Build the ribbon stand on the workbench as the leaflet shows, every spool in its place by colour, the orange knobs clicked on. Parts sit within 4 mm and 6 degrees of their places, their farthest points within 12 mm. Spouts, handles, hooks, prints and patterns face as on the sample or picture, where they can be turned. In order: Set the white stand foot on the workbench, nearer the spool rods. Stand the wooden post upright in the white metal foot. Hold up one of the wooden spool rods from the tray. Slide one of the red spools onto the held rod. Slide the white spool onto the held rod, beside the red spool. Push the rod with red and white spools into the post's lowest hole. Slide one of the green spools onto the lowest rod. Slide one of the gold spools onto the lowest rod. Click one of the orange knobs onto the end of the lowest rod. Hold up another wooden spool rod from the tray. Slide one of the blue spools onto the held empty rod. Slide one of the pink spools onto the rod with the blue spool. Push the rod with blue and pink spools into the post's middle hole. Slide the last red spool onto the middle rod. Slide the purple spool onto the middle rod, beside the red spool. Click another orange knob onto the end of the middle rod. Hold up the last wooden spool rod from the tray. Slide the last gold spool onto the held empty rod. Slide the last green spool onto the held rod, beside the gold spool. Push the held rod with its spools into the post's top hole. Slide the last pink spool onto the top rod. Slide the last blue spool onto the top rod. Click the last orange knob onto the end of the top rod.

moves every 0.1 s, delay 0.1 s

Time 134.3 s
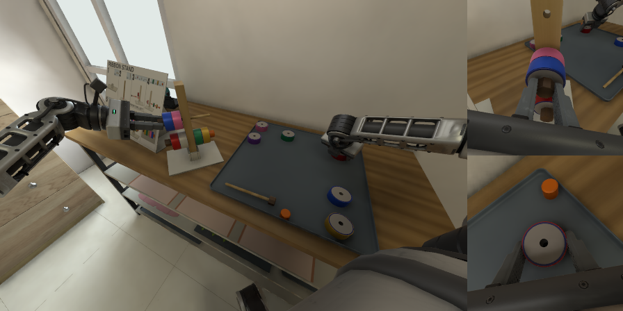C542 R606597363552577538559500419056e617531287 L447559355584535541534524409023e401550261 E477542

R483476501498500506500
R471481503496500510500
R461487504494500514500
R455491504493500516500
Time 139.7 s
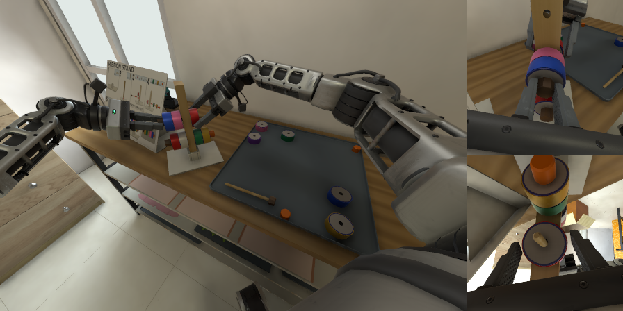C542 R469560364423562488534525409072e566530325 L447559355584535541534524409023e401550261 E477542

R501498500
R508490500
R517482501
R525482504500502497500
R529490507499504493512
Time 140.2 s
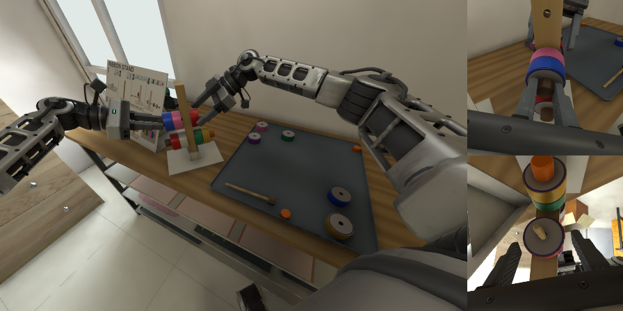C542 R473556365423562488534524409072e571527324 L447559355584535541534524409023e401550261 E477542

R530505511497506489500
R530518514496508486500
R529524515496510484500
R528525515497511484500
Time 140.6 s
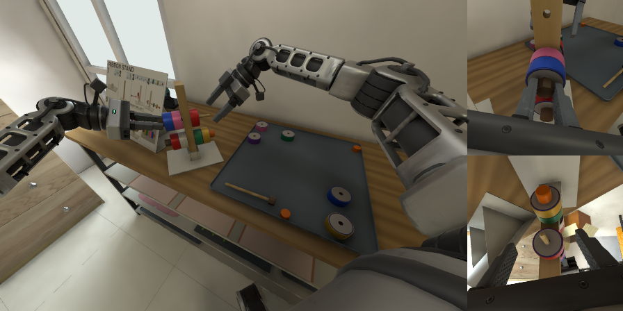C542 R485558369432573491529517406084e573524323 L447559355584535541534524409023e401550261 E477542

R528525514497511484500
R528524514496511484500
R527523514496512485500
R527523513497512485500
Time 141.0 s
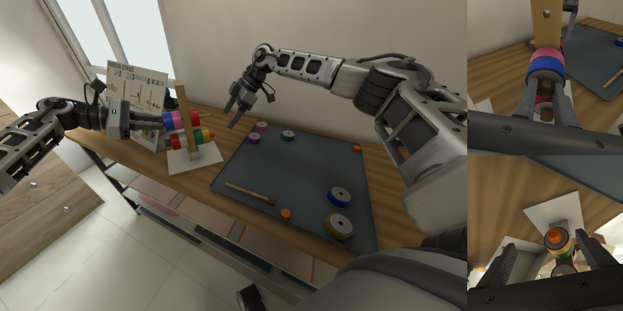C542 R497568375450586497516506401084e573523323 L447559355584535541534524409023e401550261 E477542

R527523513497512485500
R527522513497512485500
R526521512498512485500
R526521512498512485500
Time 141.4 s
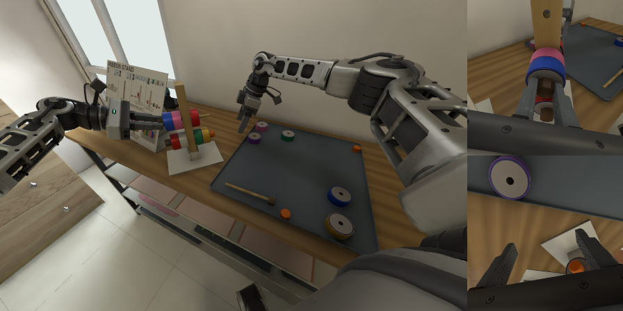C542 R508578381469595500499499400084e570522324 L447559355584535541534524409023e401550261 E477542

R526520512498513485500
R525520511498513485500
R521517509498511488500
R516513508499508491500
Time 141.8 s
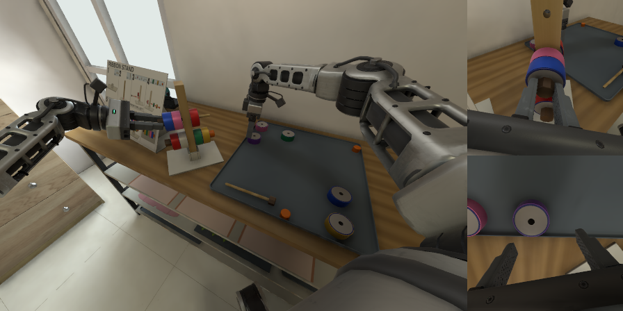C542 R521588386494600500478499403084e562524325 L447559355584535541534524409023e401550261 E477542

R510507504500505494500
hold
R500499500500500500500
hold
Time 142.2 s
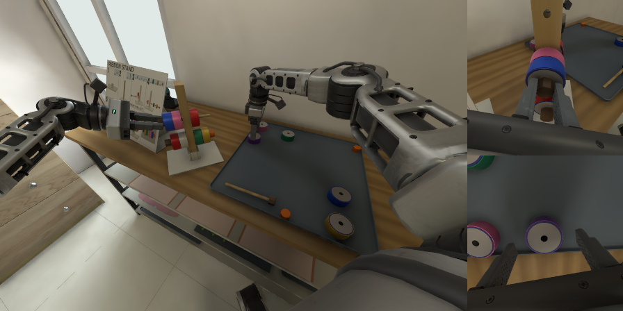C542 R524590387501600500471500404084e560525326 L447559355584535541534524409023e401550261 E477542

R499500500
hold
hold
R499500500
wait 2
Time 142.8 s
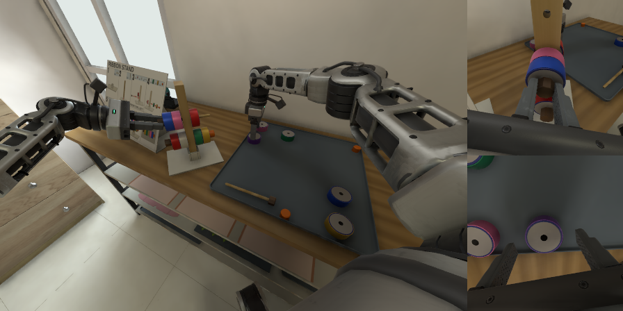C542 R524590388500600500472500404084e559525326 L447559355584535541534524409023e401550261 E477542

hold
R500505500
R500511501
R500516501
R500518501
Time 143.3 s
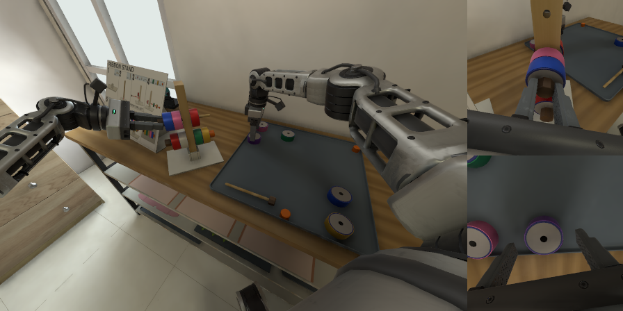C542 R524592388500600500472500404084e559526326 L447559355584535541534524409023e401550261 E477542

R500516500
R500512500
R501506500
hold
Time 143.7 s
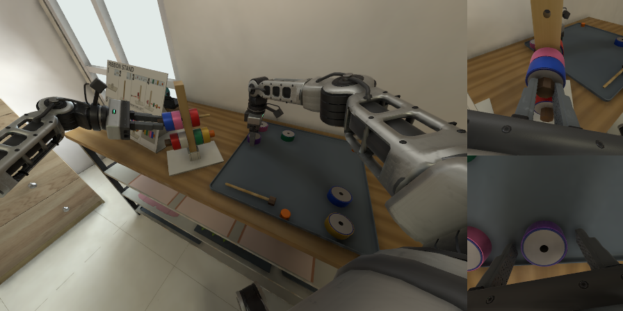C542 R524599388500600499472500404084e558530326 L447559355584535541534524409023e401550261 E477542

hold
R500500500500500500460
R500500500500500500460
R500500500500500500460
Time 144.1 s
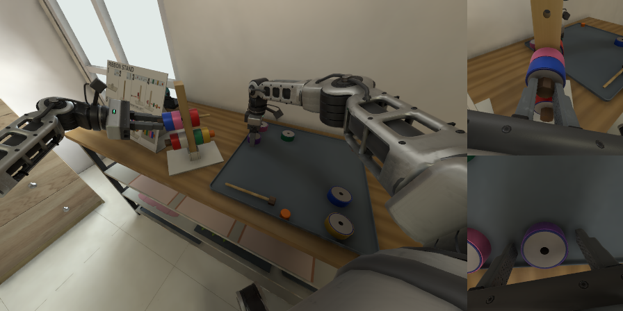C542 R524599388500600500472500404078e558530326 L447559355584535541534524409023e401550261 E477542

R500501500500500500490
R500500500500500500490
R500500500500500500490
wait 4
R500491500
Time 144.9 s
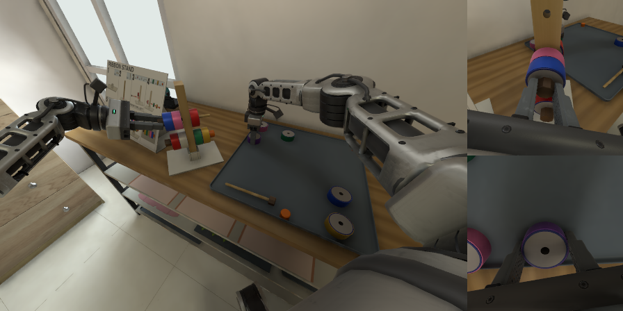C542 R524599388500600500472500404056e558530326 L447559355584535541534524409023e401550261 E477542

R499481500
R497475499499500503500
R494476497497500506500
R490480495496500511500
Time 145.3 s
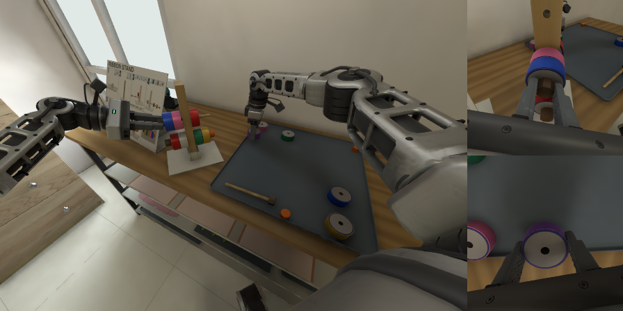C542 R523592388497600499472498404056e559527326 L447559355584535541534524409023e401550261 E477542

R486485494495500515500
R485489493493500516500
R484491492493500517500
R483490492493500517500
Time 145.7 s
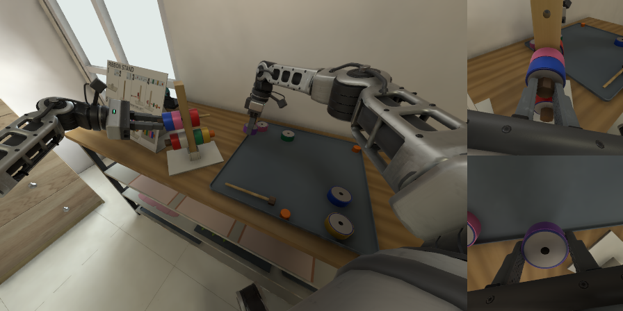C542 R517585385476597490474484405056e562526326 L447559355584535541534524409023e401550261 E477542

R484489493493500517500
R484489493493500517500
R484489493494500518500
R485488493494501518500
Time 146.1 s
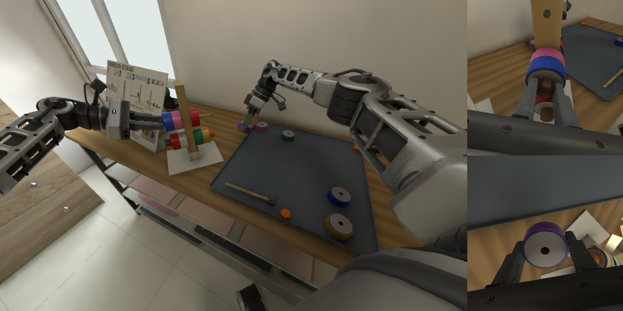C542 R510581382453586481480468407056e563529325 L447559355584535541534524409023e401550261 E477542

R485488493493501517500
R484488492493500517500
R484488492493500517500
R486487493493500517500
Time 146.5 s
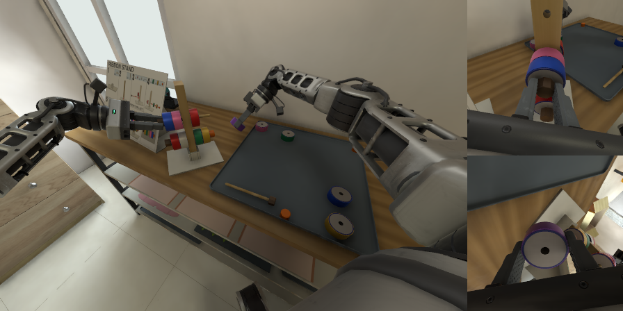C542 R503576379432569474489455411056e564533325 L447559355584535541534524409023e401550261 E477542

R486487494493500518500
R485487493494500518500
R485487493494500517500
R486486493493500517500
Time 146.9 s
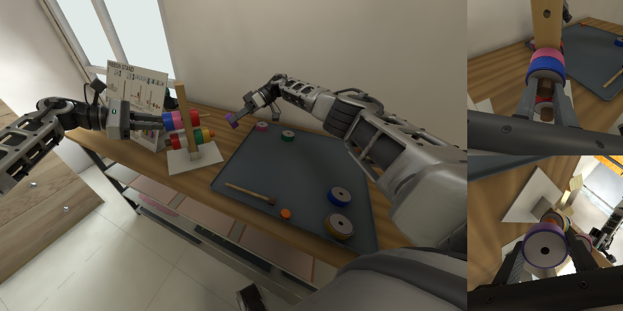C542 R497569375416543468503445417056e564539324 L447559355584535541534524409023e401550261 E477542

R486486494493500517500
R487486494493500517500
R487487494494500517500
R487488494494500516500
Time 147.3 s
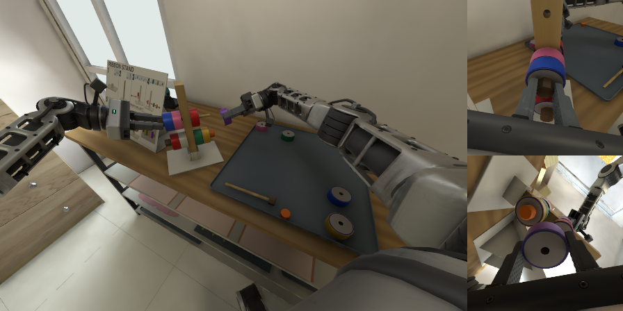C542 R491563373408518465518439423056e562545324 L447559355584535541534524409023e401550261 E477542

R486488494494500515500
R487491494496500510500
R489495495498501506500
R493497497
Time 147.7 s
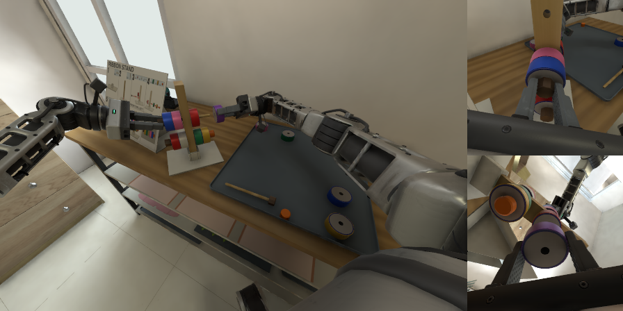C542 R486560371407502464527438426056e561549323 L447559355584535541534524409023e401550261 E477542

hold
hold
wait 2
R498501499500499500500
R494501497
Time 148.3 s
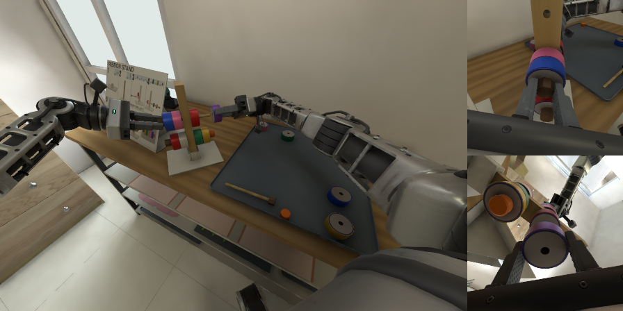C542 R485559370406500465528439426056e561550323 L447559355584535541534524409023e401550261 E477542

R490500496e498498501
R488500495e499498501
R485499494
R482500493
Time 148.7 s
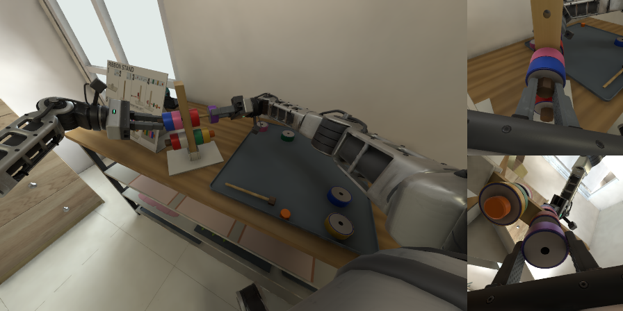C542 R480560368407500464528439426056e560549323 L447559355584535541534524409023e401550261 E477542

R483500494
R486500495
R493500497
hold
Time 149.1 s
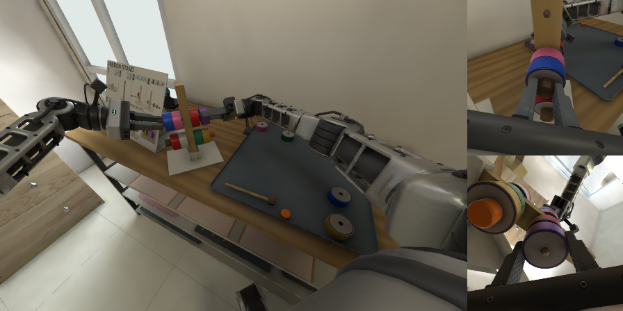C542 R474560366407500464529439426056e559550323 L447559355584535541534524409023e401550261 E477542

R500500500
hold
R500500500500500501515
hold
hold
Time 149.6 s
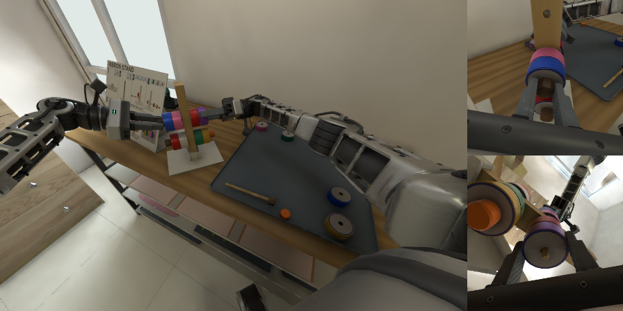C542 R473560366407499464529439426068e559550323 L447559355584535541534524409023e401550261 E477542

hold
R502499501
R510496507
R521493513500500499500
